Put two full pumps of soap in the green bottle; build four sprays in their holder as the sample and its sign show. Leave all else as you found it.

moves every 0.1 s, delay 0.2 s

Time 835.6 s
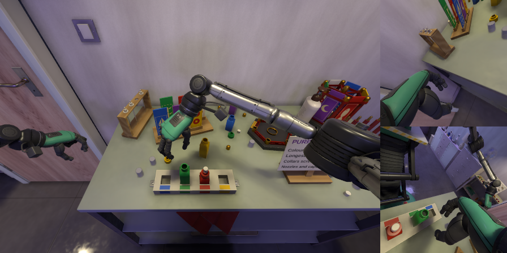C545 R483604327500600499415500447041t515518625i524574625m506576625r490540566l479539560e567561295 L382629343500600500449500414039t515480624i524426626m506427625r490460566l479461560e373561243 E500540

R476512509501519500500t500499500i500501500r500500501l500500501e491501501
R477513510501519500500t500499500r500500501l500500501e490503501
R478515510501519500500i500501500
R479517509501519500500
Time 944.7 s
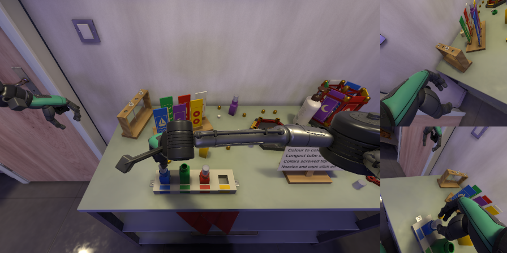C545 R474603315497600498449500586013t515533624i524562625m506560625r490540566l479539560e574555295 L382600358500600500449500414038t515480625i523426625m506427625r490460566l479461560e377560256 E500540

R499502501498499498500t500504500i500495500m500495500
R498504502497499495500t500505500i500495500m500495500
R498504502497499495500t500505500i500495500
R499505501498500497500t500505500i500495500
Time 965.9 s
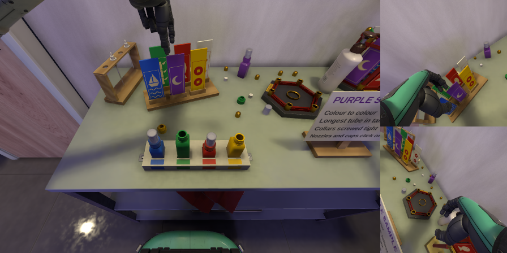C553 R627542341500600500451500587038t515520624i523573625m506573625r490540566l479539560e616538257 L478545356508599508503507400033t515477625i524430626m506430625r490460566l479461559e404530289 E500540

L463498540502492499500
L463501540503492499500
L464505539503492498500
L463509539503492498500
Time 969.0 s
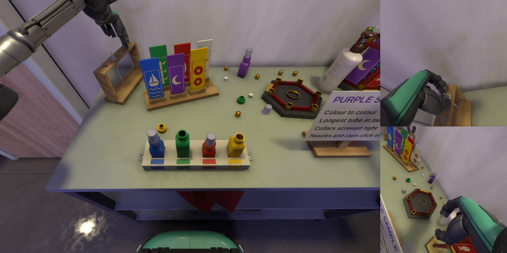C553 R627542341500600500451500587038t515520624i523573625m506573625r490540566l479539560e616538257 L435568405511598519534514407015t515469625i524439625m507439626r490460566l479461559e412537293 E500540

Li500505500m500506500
Lt500501500i500505500m499501500
Li500506500m499500499
L499502501t500494498i500501499m499504498
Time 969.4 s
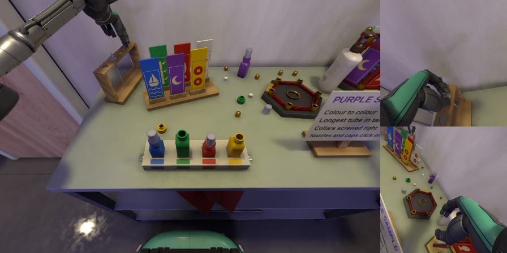C553 R627542341500600500451500587038t515520624i523573625m506573625r490540566l479539560e616538257 L435568406511598519534514407007t515466625i524444626m507444626r490460566l479461559e413537293 E500540

L499492500t501489497i499502498m500506498r500500498l500500499
L500480500t501485496i498503498m500507498r500500497l500500497
L500470500
L500469499t501488497m500507497r500500497
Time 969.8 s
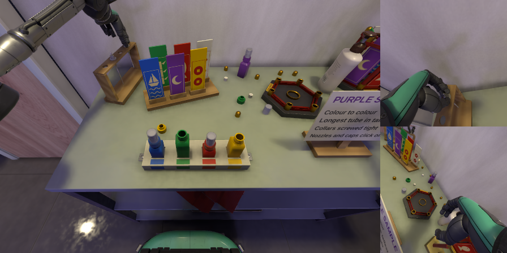C553 R627542341500600500451500587038t515520624i523573625m506573625r490540566l479539560e616538257 L434566405511598518534514407005t515465625i524445625m506444626r490460565l479461559e413535293 E500540

L501468500i499506498r500500497l501499498
L501469500l501499498
L500469500t500489496r500500497l501499498
L500467499l500500498
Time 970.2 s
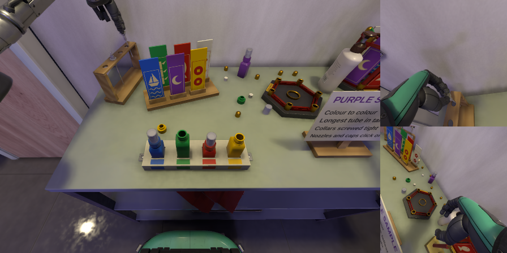C553 R627542341500600500451500587038t515520624i523573625m506573625r490540566l479539560e616538257 L435552406511598519534514407004t515464625i524444626m507444626r490460562l479460556e416529294 E500540

L500463493500502500500r500499497l500500498e501480498
L500461485500505500500e491481496
L499468471500507500500r500499498l500499498
L500481458500509500500
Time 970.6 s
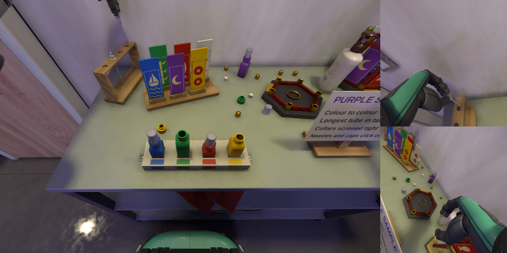C553 R627542341500600500451500587038t515520624i523573625m506573625r490540566l479539560e616538257 L435538404512598518532514406004t515464625i524445626m507444626r490460559l479460553e416522293 E500540

L500491450500511500500
L500497448500511500500r499499499l500499499
L500502447499511500500
L501506448499511500500e463511468
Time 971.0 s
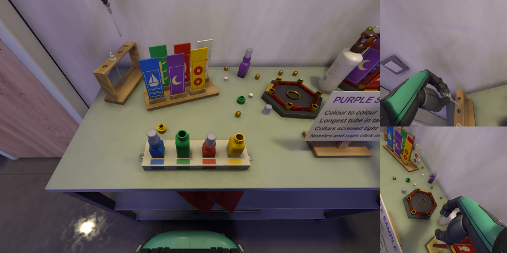C553 R627542341500600500451500587038t515520624i523573625m506573625r490540566l479539560e616538257 L435530386514598517519515403004t515464625i524445626m507444626r490459557l478459552e397526284 E500540

L501511449499511499500r500498499e466509466
L501514450499511499500
L501518452499511500500
L501520456498511500500
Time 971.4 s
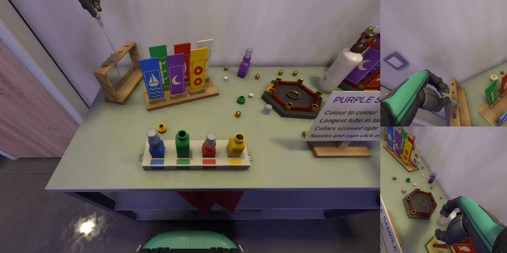C553 R627542341500600500451500587038t515520624i523573625m506573625r490540566l479539560e616538257 L435533364516597515504515401004t515464625i524445626m507444626r490457556l478458551e382531270 E500540

L501518465498509500500
L501514475499506499500
L501508487
L500503495
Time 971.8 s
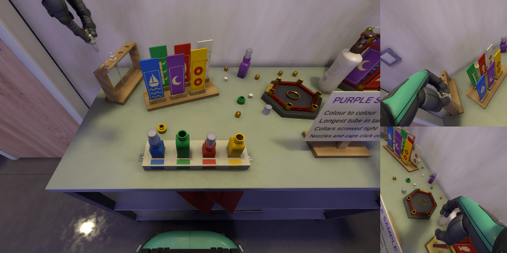C553 R627542341500600500451500587038t515520624i523573625m506573625r490540566l479539560e616538257 L435541347518598512490514401004t515464625i524445626m507444626r490457556l478458551e374534257 E500540

hold
hold
hold
L500499500 B499496500
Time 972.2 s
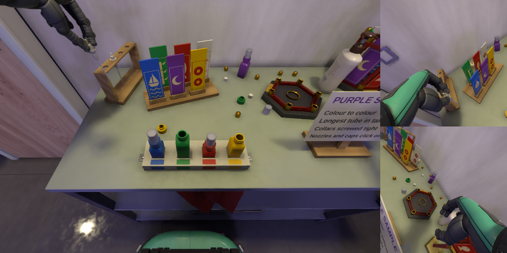C553 R627542341500600500451500587038t515520624i523573625m506573625r490540566l479539560e616538257 L435542345519598511489514402004t515464625i524445626m507444626r490457556l478458551e374534255 E500540

B498490500
B496483500
B494476500
B492469500
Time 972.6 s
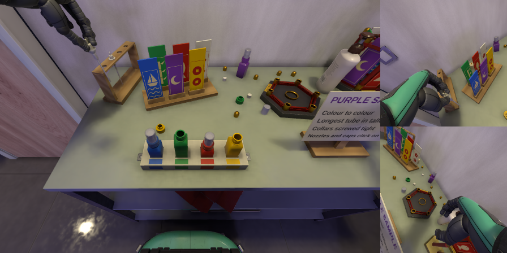C553 R627542341501600500451501587038t515520624i523573625m506573625r490540566l479539560e617538257 L435542345519598511489514402004t515464625i524445626m507444626r490457556l478458551e375534255 E500540

B491463500
B490459500
B489454500
B487451500
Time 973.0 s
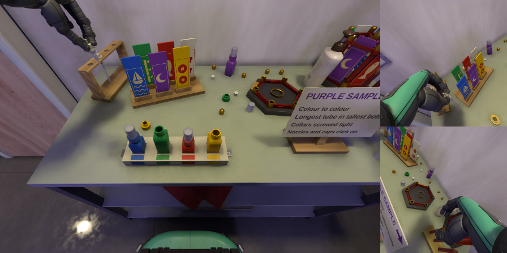C553 R627542341500600500451500587038t515520624i523573625m506573625r490540566l479539560e616538257 L435542345519598511489514402004t515464625i524445626m507444626r490457556l478458551e374534256 E500540

B487448500
B487446500
B486444501
B486445501
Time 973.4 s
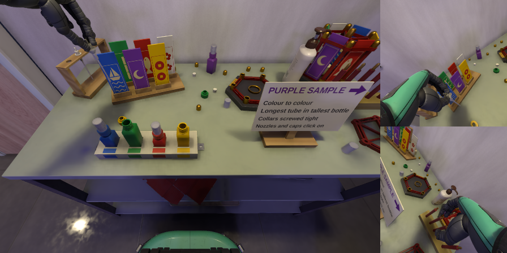C553 R627542341500600500451500587038t515520624i523573625m506573625r490540566l479539560e616538257 L435542345519598511489514402004t515464625i524445626m507444626r490457556l478458551e374534256 E500540

B487446500
B487448499
B487450500
B489454500
